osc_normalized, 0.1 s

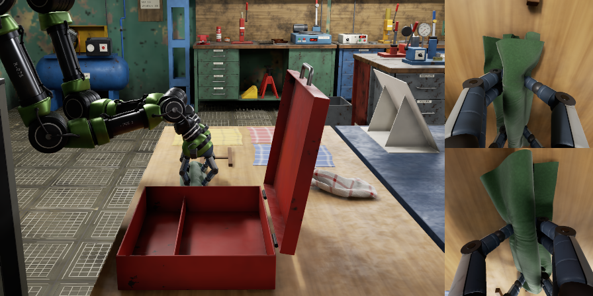R 573 -72 24, 1 0 -100, -100 0 -1, 17, tips 0 -15 141, 12 17 145, -12 19 145. L 560 67 23, 1 0 -100, 100 0 1, 15, tips 0 15 142, 12 -17 145, -12 -17 145. Base. Camera 671 -1552 545, -2 96 -27, 100 2 0

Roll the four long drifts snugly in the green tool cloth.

[0.000, 0.000, 0.000, 0.000, 0.000, 0.000, 0.97, 0.000, 0.000, 0.000, 0.000, 0.000, 0.000, 0.000, 0.000, 0.000, 0.000, 0.000, 0.000, 0.000, 0.000, 0.000, 1.00, 0.000, 0.000, 0.000, 0.000, 0.007, -0.006, 0.000, 0.006, -0.003, 0.000, 0.000, 0.000]
